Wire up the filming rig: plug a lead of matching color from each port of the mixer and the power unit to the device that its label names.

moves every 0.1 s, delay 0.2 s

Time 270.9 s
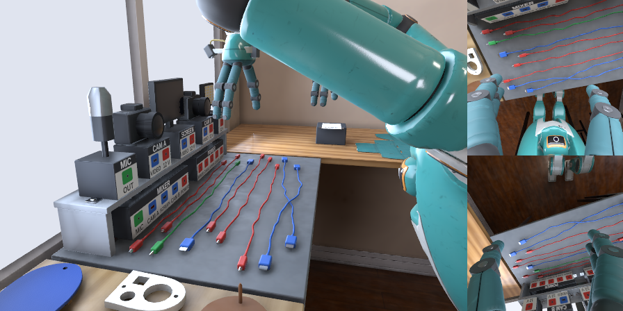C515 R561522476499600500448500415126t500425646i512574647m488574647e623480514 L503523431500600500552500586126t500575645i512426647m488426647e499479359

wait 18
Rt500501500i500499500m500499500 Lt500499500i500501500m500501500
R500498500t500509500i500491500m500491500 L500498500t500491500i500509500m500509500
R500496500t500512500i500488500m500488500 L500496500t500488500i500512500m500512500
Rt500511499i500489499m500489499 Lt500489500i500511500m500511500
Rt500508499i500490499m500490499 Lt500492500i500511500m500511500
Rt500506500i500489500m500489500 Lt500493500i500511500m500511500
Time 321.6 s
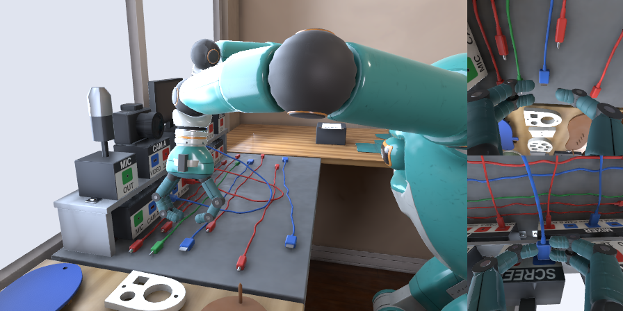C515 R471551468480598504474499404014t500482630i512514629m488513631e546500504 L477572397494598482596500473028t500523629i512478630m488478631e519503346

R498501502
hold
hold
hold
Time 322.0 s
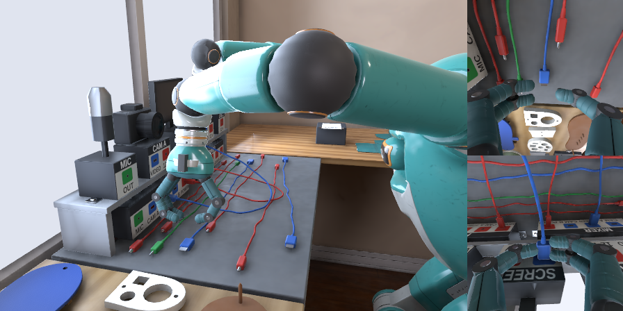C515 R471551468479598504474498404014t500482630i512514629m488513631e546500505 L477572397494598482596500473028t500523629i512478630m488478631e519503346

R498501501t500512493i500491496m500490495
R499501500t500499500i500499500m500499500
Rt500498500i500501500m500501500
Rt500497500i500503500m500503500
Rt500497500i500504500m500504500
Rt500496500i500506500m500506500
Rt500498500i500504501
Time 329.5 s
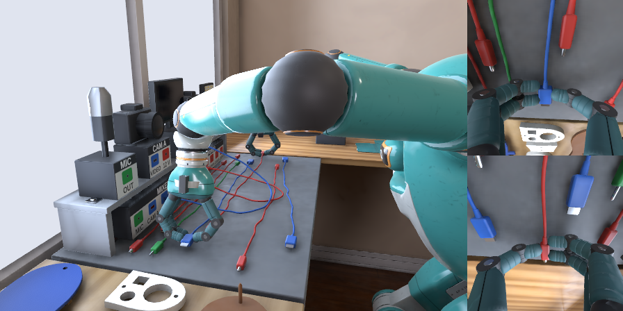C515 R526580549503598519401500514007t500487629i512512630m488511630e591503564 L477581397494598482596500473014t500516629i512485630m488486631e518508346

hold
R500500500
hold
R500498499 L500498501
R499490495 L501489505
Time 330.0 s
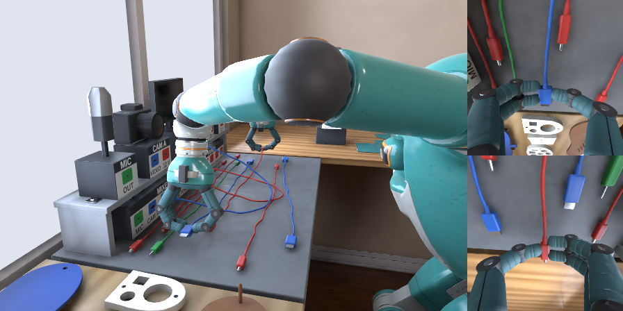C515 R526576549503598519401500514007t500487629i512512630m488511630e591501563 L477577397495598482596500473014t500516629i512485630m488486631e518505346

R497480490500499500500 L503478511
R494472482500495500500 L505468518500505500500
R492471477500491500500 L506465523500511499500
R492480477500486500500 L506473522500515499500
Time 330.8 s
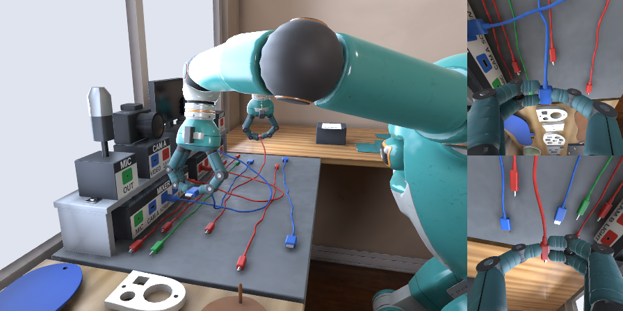C515 R522563538499598519400500495007t500487629i512512630m488511630e588496560 L480561408491598483589500454014t500516629i512485630m488486631e517500351

R493498482499482500500 L505491517500519500500
R494499482500482500500 L505491516500519500500e499495507
R493498482500483500500 L505491516500519500500e500493506
R493498482499483500500 L505491517500519500500
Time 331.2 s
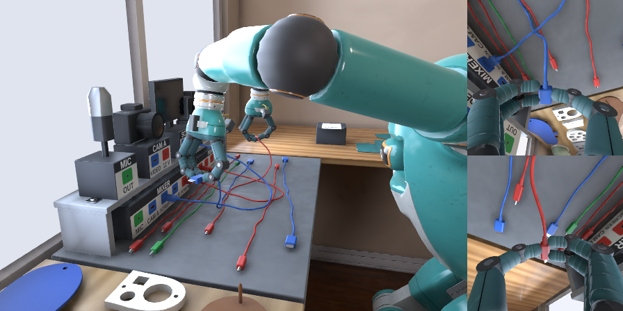C515 R518563530494598517405500469007t500487629i512512630m488511630e584495558 L482557416487598486572500430014t500516629i512485630m488486631e517498354

R493498482499483500500 L505491517501519500500
R494499482499483500500 L504491517501519500500i500518488
R493498482499483500500 L504491516500519500500
R493498483500483500500t500520485i500482487 L505491516500519500500
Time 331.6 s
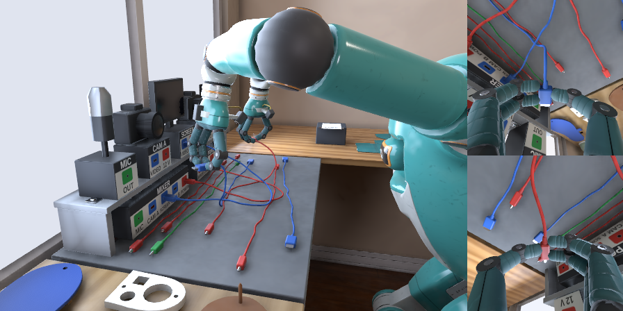C515 R515562522490598515416500446007t500487629i512512630m488511630e581495556 L484553423484598491549500413014t500516629i512485630m488486631e516496357

R493498482500483501500 L505490516500519500500
R493498482499483501500 L504490516500519500500
R494498482499483500500e492499493 L504490517500519500500
R494498482499483500500e492497492 L505491517500519500500e500495508
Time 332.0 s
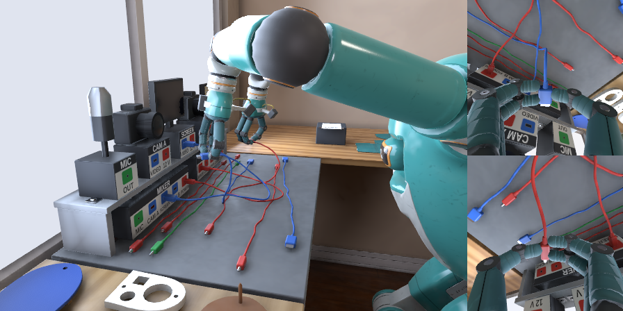C515 R512561514486598512432500426007t500487629i512512630m488511630e577496554 L486549430482598496522500403014t500517629i512485630m488486631e516495360

R493498482500483500500 L505491516500519500500
R492498483500483500500 L504492516500518500500
R491500484499484500500 L502497516501518500500
R488505488499486500500 L497512515501515500500
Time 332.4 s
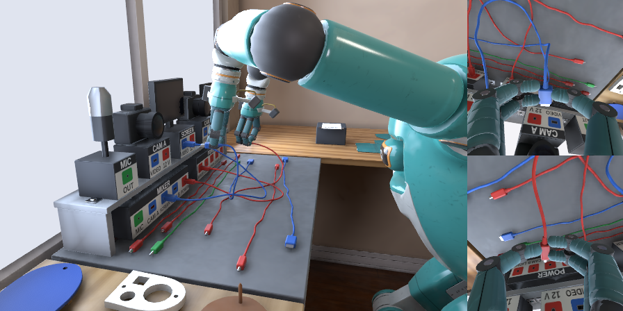C515 R509560506484598507454499411007t500487629i512512630m488511630e574495551 L488545437481598501493500400014t500517629i512485630m488486631e516494364

R485509492500489500500 L491529513500512500500
R484512498500494500500 L487540509
R484513502 L486542505500502500500e494519506
R485514504 L486540504e495517506
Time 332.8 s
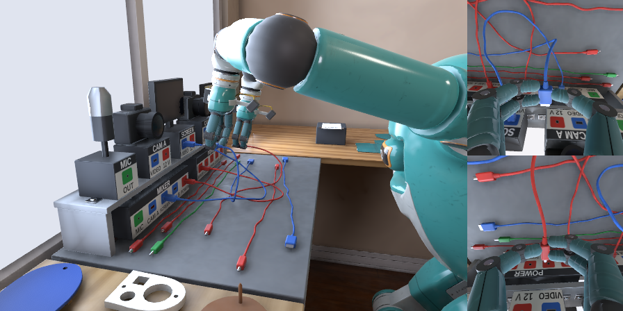C515 R504562501483598504473499404007t500487629i512512630m488511630e569497548 L487550444483598506471501404014t500517629i512485630m488486631e514498368

R485515504 L486537504e495516507
R485519505 L486534504
R485519505 L486527504
R487516503500500501500e494506495 L487519503
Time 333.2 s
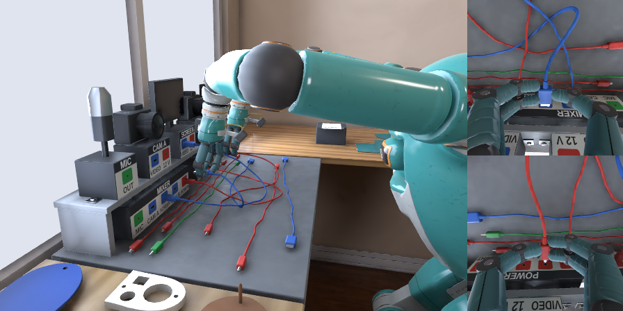C515 R497568502483599503475499403007t500487629i512512630m488511630e566501545 L481567446483598506469501405014t500517629i512485630m488486631e511506371

R491514502 L490515502
R495507501 L495507502
L499503500
hold
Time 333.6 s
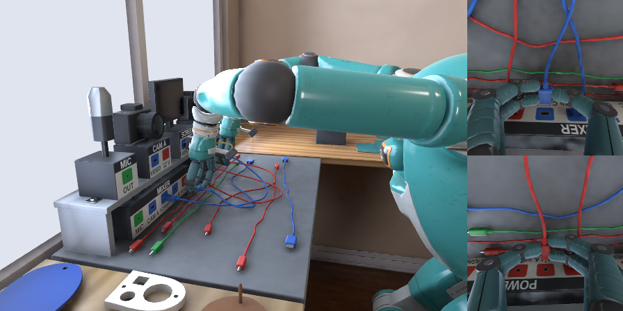C515 R491575503483598503475499403007t500487629i512512630m488511630e562505543 L476576448483598506469501405014t500517629i512485630m488486631e510511374

hold
hold
hold
R493500502 L494500501
R487501504500500501500 L488500503
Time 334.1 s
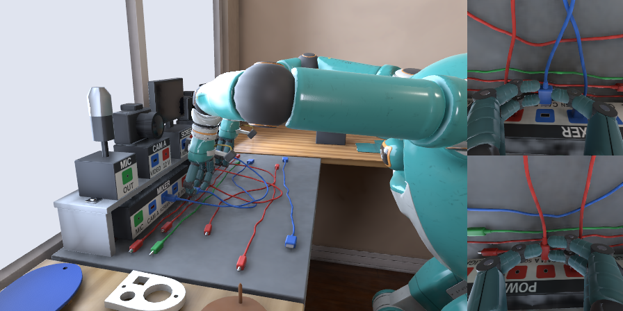C515 R491576504482598503475499403007t500487629i512512630m488511630e562506543 L475577448483598506469501405014t500517629i512485630m488486631e510511374

R486502503501500501500t500520486i500481486 L487500504
R488501503 L489500503501500501500
R491500503 L491500502
R493500502 L493500501
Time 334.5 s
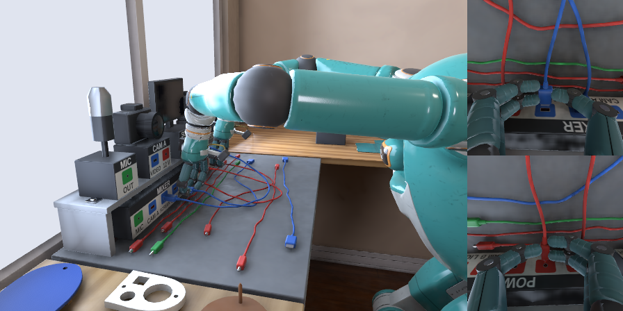C515 R486576505482598504475499403007t500487629i512512630m488511630e561507541 L471577449483598507469501405014t500517629i512485630m488486631e510512377

R493500502 L494500502
R493500502 L493500502
R493501502 L492501502
R492501502 L491501502
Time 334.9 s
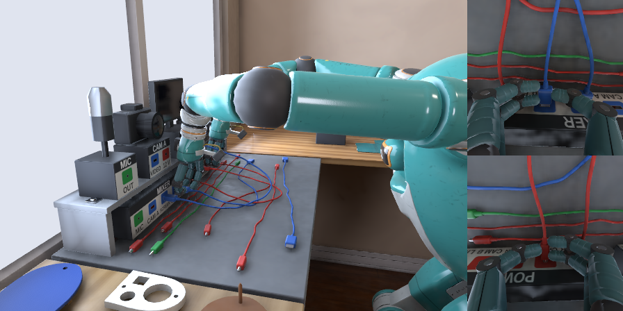C515 R484576506482598504475499403007t500487629i512512630m488511631e559508539 L468577450482598507469502405014t500517629i512485630m488486631e510513378

R491502503 L490501503
R491502503 L489502503
Li500518490
hold
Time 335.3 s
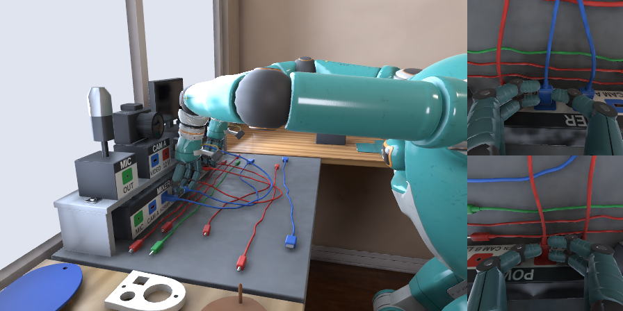C515 R482576506482598504475499403007t500487629i512511630m488511630e558509538 L467577450482598507469502405014t500517629i512485630m488486630e510513380

R495502502 L495502501
R497501501 L497501500500500500500
R498501501 L498501500
hold
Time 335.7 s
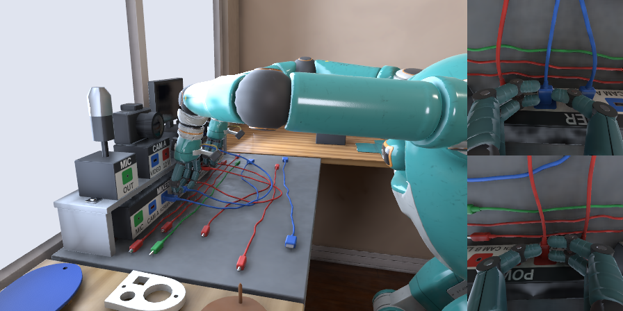C515 R482576506482598504475499403007t500487629i512511630m488511630e558509538 L467577450482598507470502405014t500517629i512485630m488486630e510514380

hold
R498501501t500516489i500485490m500486492 L498501500t500484489i500514493m500514492
R499500501t500506497i500495497m500495498 L500501501t500494497i500505498m500505498
Rt500499500i500501500m500501500 Lt500501500i500499500m500499500
Rt500498500i500502500m500502500 Lt500502500i500498500m500498500
Rt500496500i500504500m500503500 L499500500t500503500i500496500m500497500
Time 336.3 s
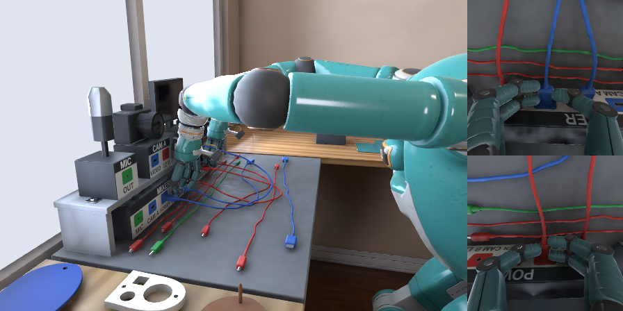C515 R482576506481598504475499403008t500487629i512512630m488511631e558509538 L467577450482598507470501405015t500517629i512485630m488485631e510513380

Lt500503500m500497500
hold
R501499499 L501499500t500502500
R503493498 L503494499
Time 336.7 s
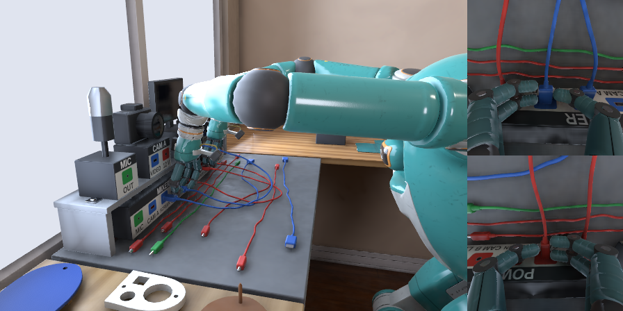C515 R482576507481598504475499403015t500483629i512515630m488515631e558509538 L467577450482598507470502405021t500520629i512482630m488482631e510513380

R507486498m500501500 L507487498
R513481497 L513481496
R520479494 L520478494t500499500
R529478493500501500500t500501500e515480512 L528475493500499500500e504482483
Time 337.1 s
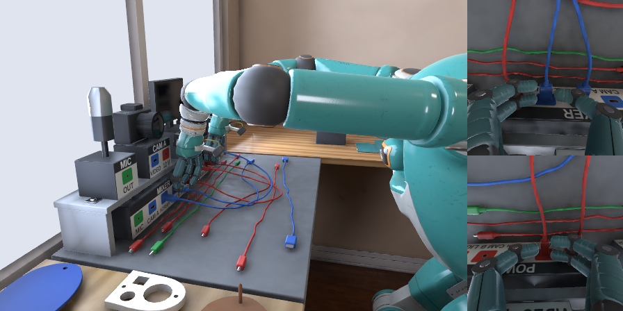C515 R485571505481598504475499403016t500482629i512516630m488515631e560506540 L470572449482598507470501405023t500522629i512481630m488481631e510511377

R534479493501503500500e517479513 L531472492500496500500e506479485
R528486499500509499500e514486510 L526466493500491499500e505477490
R517494506500516499500 L518461495500485499500
R510500510500519499500 L512462496500482499500
